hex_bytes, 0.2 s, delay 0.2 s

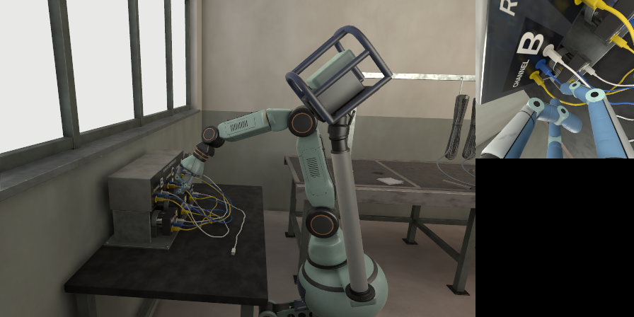R -228 402 1097, -55 82 -15, 83 56 -1, 28, tips 0 28 102, 16 10 146, -16 10 147. Base. Camera 599, 1 24 97, 100 -3 0

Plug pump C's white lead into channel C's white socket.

72894379079F72E66CCC7800800800800800800800800800800800800
